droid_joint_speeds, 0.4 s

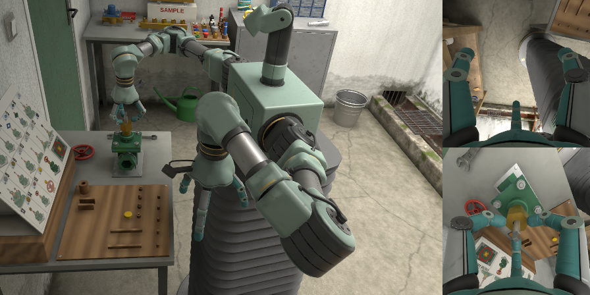R joints 88 73 -87 121 -128 111 90, 395 -374 194, 3 -2 -100, -21 98 -3, 39, tips 0 -27 132, 24 14 133, -24 14 133. L joints 120 68 -82 137 -104 133 -35, 278 298 366, 0 0 -100, 50 -87 0, 142, tips 0 82 147, 71 -41 147, -71 -41 147. Torso joints 412. Base. Camera 487 890 967, -29 -77 -57, -95 29 9

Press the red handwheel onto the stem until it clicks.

[0.26, 0.14, 0.03, 0.05, 0.09, 0.27, -0.63, 0.88, 0.000, 0.009, -0.006, -0.015, -0.008, -0.010, 0.015, -0.008, -0.010, 0.00, 0.00, 0.00, 0.00, 0.00, 0.00, 0.00, 0.00, 0.000, 0.000, 0.000, 0.000, 0.000, 0.000, 0.000, 0.000, 0.000, 0.000, 0.000, 0.000, 0.000]
